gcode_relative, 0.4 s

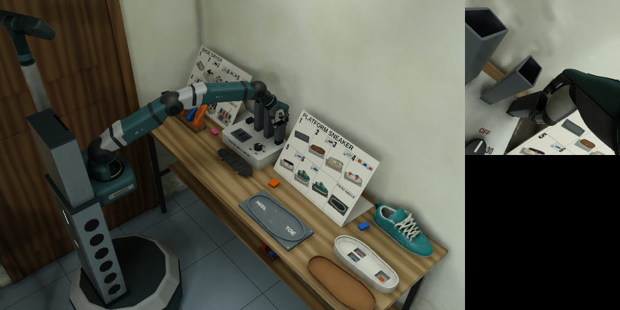R 783 -274 170, -3 -18 -98, 99 -13 -1, 25, tips 15 19 124, 15 73 125, 7 44 63. Base. Camera -359 -1395 1370, 46 60 -66, 78 -63 -2

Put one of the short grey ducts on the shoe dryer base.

G91 G1 X0.4 Y0.4 Z-13.4 A0.0 B0.0 C0.0 S9.7
